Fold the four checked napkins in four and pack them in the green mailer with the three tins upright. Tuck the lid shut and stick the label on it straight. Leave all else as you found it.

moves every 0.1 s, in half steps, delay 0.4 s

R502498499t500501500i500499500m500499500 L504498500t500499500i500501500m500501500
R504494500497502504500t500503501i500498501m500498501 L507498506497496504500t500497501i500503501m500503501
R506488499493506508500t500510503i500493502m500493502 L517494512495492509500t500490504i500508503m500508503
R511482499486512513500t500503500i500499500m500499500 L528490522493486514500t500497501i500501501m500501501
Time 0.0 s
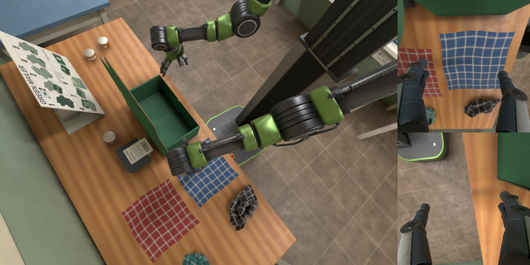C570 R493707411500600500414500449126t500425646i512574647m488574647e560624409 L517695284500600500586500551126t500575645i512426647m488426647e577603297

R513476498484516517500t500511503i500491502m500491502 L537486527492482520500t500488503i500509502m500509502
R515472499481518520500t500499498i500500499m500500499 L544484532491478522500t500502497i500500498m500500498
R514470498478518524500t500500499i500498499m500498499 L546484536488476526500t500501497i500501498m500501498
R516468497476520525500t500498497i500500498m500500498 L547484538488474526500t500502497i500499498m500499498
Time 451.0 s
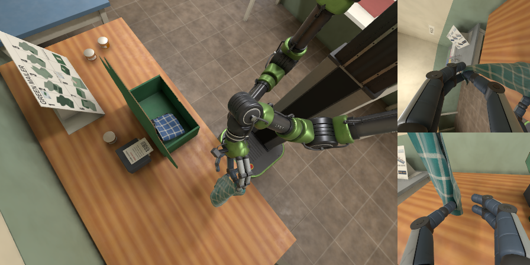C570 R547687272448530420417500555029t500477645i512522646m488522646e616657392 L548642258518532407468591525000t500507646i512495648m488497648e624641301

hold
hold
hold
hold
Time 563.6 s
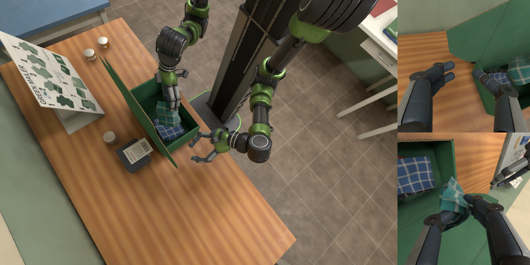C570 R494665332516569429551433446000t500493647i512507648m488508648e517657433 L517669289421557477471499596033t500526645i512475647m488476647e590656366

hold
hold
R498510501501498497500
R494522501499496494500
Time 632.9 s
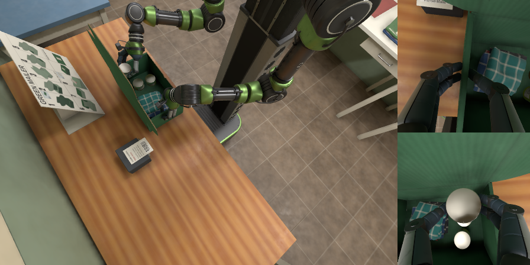C570 R437692389453581465440500580047t500467645i512531646m488532646e535656446 L483705342470593478441500580005t500513646i512491646m488490646e595657355

R496560491
R497562493
R497560493
R497552495
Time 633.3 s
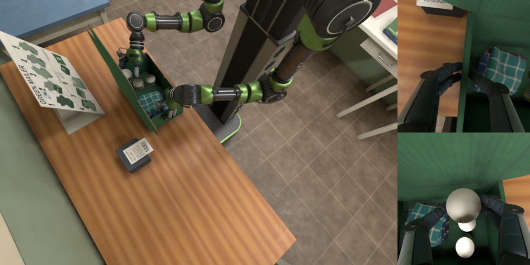C570 R436700387453581465440500580047t500467645i512531646m488532646e534656446 L483705342470593478441500580005t500513646i512491646m488490646e595657355

R498542496
R499526498
hold
hold
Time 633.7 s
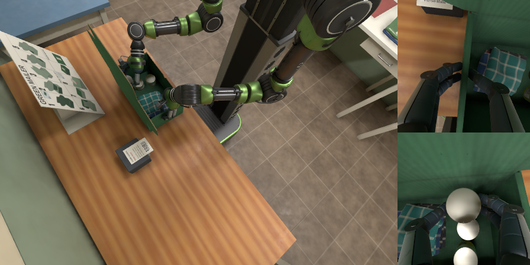C570 R435710386453581465440500580047t500467645i512531646m488532646e533656446 L483705342470593478441500580005t500513646i512491646m488490646e595657355

hold
hold
R503504501
R503512501
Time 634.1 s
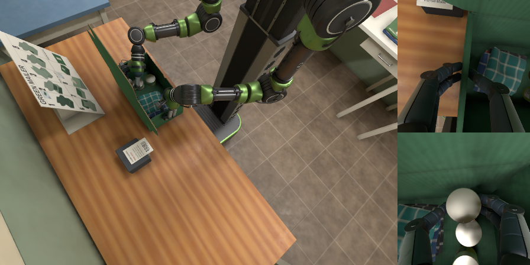C570 R435714385453581465440500580047t500467645i512531646m488532646e532656446 L483705342470593478441500580005t500513646i512491646m488490646e595657355

R502520499
R500524500
R502528499
R502530499
R502530499
R502528499
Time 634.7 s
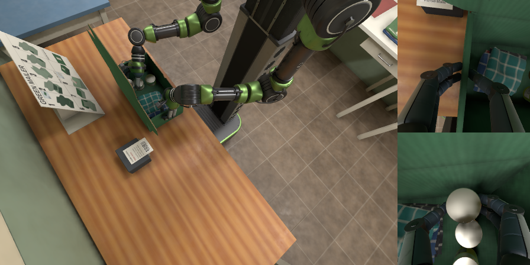C570 R435716385453581465440500580047t500467645i512531646m488532646e531656445 L483705342470593478441500580005t500513646i512491646m488490646e595657355

R503524501
R503518501
hold
hold
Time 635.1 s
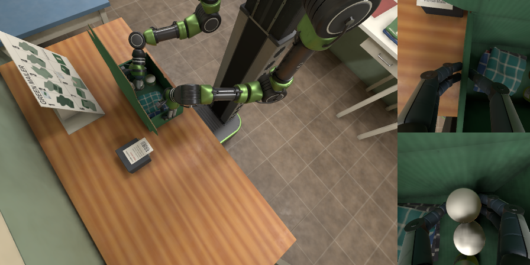C570 R435721385453581465440500580047t500467645i512531646m488532646e530657445 L483705342470593478441500580005t500513646i512491646m488490646e595657355

R502500499
hold
hold
hold
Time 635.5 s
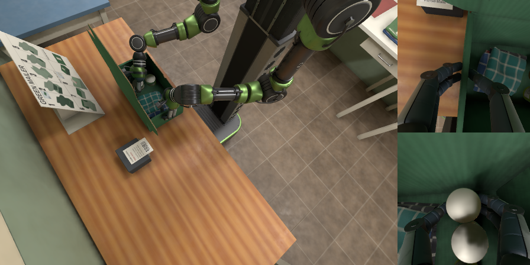C570 R435724385453581465440500580047t500467645i512531646m488532646e530657445 L483705342470593478441500580005t500513646i512491646m488490646e595657355

Rt500508499i500493499m500493499
Rt500499500i500499500m500499500
Rt500499500i500502500m500502500
Rt500498500i500503500m500503500
Rt500497500i500504500m500504500
Rt500494500i500506500m500506500
L503498501
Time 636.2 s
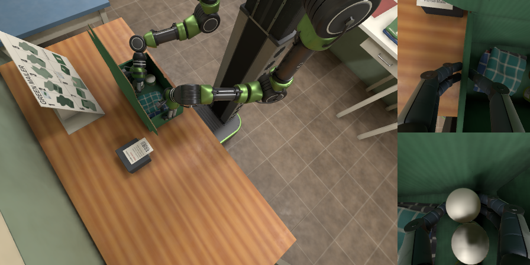C570 R435725385453581465440500580050t500465645i512532646m488532646e530657445 L483705342470593478441500580005t500513646i512491646m488490646e595657355

hold
hold
hold
hold
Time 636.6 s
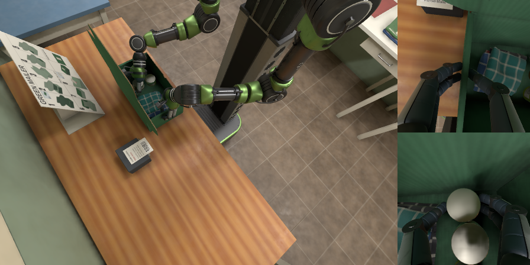C570 R435725385453581465440500580060t500460645i512537646m488538646e530657445 L483705342470593478441500580005t500513646i512491646m488490646e595657355

hold
R504486503 Lt500495499i500504499m500504499
R504474503 Lt500499500i500501500m500501500
R506458504 Lt500502500i500498500m500498500
R506450504 Lt500500499i500500499m500500499
R507444506 L502490499498500501500t500501499i500499499m500499499
R507440506t500501500i500499500m500499500 L502478499495500504500t500499500i500501500m500500499
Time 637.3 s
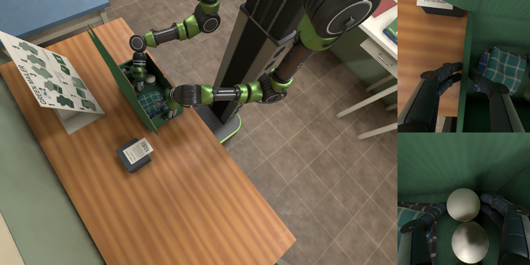C570 R435723385453581465440500580063t500459645i512539646m488539646e530656445 L483705342470593478441500580006t500513646i512490647m488490647e596657355

R508434507499500503500i500500501 L502462499494500510500t500509500i500491500m500491500
R509428509497498504500m500500501 L504450498491500513500t500506500i500494500m500495500
R510422511494496507500t500504500i500497500m500497500 L503440496490500516500t500512500i500488500m500488501
R510416513492494511500t500503500i500498500m500498500 L504438494488500517500t500502499i500496500m500496500
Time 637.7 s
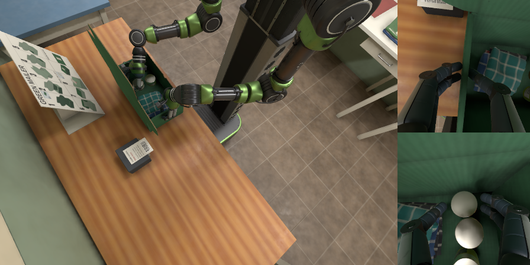C570 R436714386453581465440500580062t500459645i512539646m488539646e533656446 L483703342469592477441500580009t500515646i512489646m488489646e596657355

R511412515489492514500t500505500i500496500m500496500 L505438487485502520500t500506500i500491500m500491500
R511412515487492515500t500501500i500498500m500498500 L509440476482504524500t500502500i500495500m500496500
R510414515487492515500t500504500i500497500m500497500 L512442464480508527500t500506500i500492500m500493500
R509420514489492514500t500501500i500499500m500499500 L516444455479508530500t500503500i500496500m500496500
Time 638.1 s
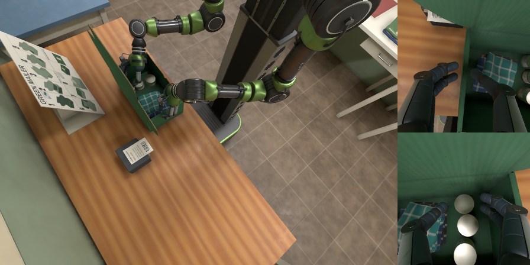C570 R437702387451579462439500579058t500462645i512537646m488537646e536656446 L483695341462588472441500580028t500524646i512479647m488479647e599656355

R508432512491494513500 L516452455480508527500t500506500i500494500m500494500
R505446511492496511500t500499500 L514460460484506523500t500504500
R505466506 L510474473490504516500i500497500
R502484504497498504500
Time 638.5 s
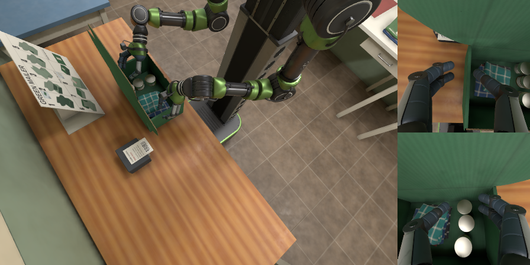C570 R438688389447571454435500576052t500465645i512535647m488535646e541655446 L484685336449578465444500583039t500528645i512473647m488473647e606655357

hold
hold
hold
hold
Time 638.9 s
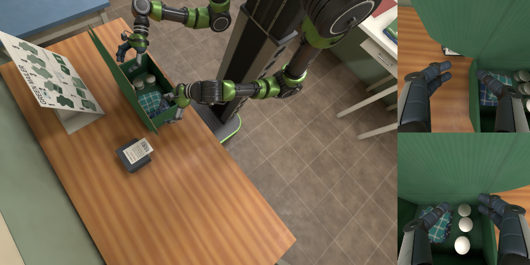C570 R439681391445567451434500575053t500465645i512535647m488535646e543654445 L486679330440570462446500584046t500532645i512469647m488469647e611653360

hold
hold
L501500502
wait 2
L500500500 B498497500
B491490500
B480479500
B470468500
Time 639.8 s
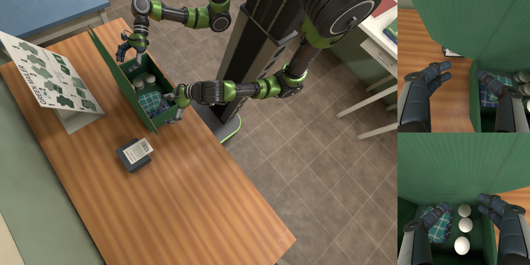C570 R439681391445567451433500575053t500465645i512535647m488535646e542654445 L486679330439569461446500584046t500532645i512469647m488469647e611653360

B464460500
B460456500
B459455500
B462458500
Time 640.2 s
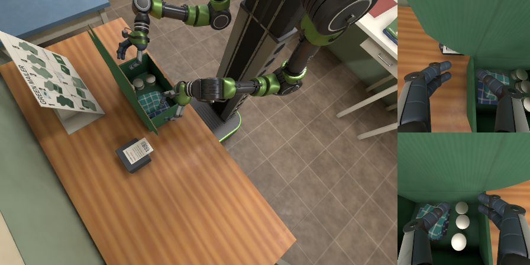C570 R440681399445567451433499575053t500465645i512535647m488535646e544654456 L486680339439570462446499584046t500532645i512469647m488469647e612653371

B468464500
L501502493 B476474500
B486485500
hold
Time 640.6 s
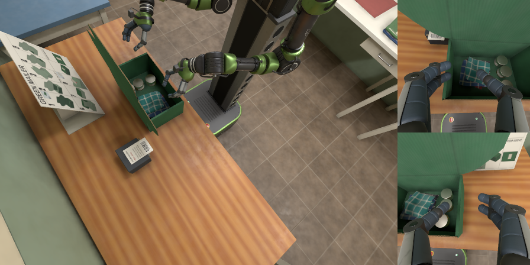C570 R442680427445567450433500575053t500465645i512535647m488535646e546654481 L489679367439569461446500584046t500532645i512469647m488469647e614653396

R500500491
hold
hold
hold
